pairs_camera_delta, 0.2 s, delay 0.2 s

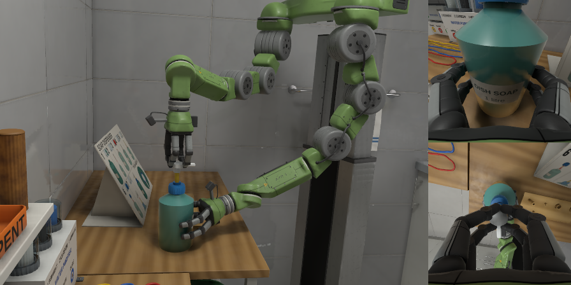R -103 59 1106, -5 98 19, -37 -19 91, 0, tips 21 -5 142, 18 8 142, -18 8 143, -18 -12 143. L -108 234 1142, -87 25 -42, -48 -20 86, 92, tips 18 54 147, 18 -54 147, -18 -53 147, -18 54 146. Base. Camera 1308, 5 -98 -20

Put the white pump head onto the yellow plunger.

R: position x=+0 y=-13 z=-4 rotation rx=+0.3 ry=-0.1 rz=+0.1 thumb thumb_x=-3 thumb_y=+16 thumb_z=-10 index index_x=+0 index_y=-31 index_z=-20 middle middle_x=+0 middle_y=-33 middle_z=-22 ring ring_x=+0 ring_y=+36 ring_z=-23 | L: position x=-3 y=+1 z=-2 rotation rx=-0.1 ry=+0.0 rz=+0.0 grip=-15 thumb thumb_x=+0 thumb_y=-26 thumb_z=-1 index index_x=+0 index_y=+42 index_z=-6 middle middle_x=+0 middle_y=+41 middle_z=-6 ring ring_x=+0 ring_y=-44 ring_z=-6
